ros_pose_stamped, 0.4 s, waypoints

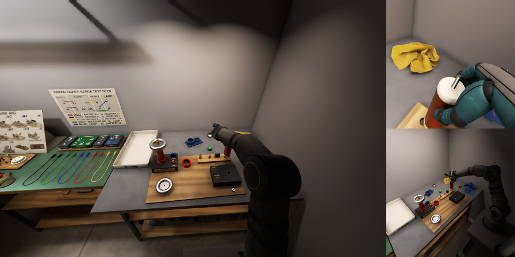R 590 -92 1005, 43 3 -90, 8 -100 0, 34, tips 12 17 104, 18 63 105, 3 63 105. Base. Head -3 34. Camera 29 153 1512, 82 -5 -56, -6 -100 0
pose: {position: {x: 0.5898, y: -0.0923, z: 1.0051}, orientation: {x: -0.975, y: -0.039, z: -0.218, w: 0.008}}
gripper: {position: 0.0336}
thumb: {thumb_x: 0.0125, thumb_y: 0.0170, thumb_z: 0.1042}
index: {index_x: 0.0180, index_y: 0.0631, index_z: 0.1051}
middle: {middle_x: 0.0031, middle_y: 0.0633, middle_z: 0.1046}
base: {forward: 0.0000, left: 0.0000, turn_left: 0.000}
head: {pan: -0.059, tilt: 0.599}

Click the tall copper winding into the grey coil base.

pose: {position: {x: 0.4979, y: -0.0802, z: 1.0178}, orientation: {x: -0.972, y: -0.095, z: -0.216, w: 0.020}}
gripper: {position: 0.0192}
thumb: {thumb_x: 0.0148, thumb_y: 0.0358, thumb_z: 0.0993}
index: {index_x: 0.0171, index_y: 0.0490, index_z: 0.1021}
middle: {middle_x: 0.0034, middle_y: 0.0563, middle_z: 0.1028}
base: {forward: 0.0003, left: -0.0006, turn_left: 0.000}
head: {pan: -0.061, tilt: 0.599}
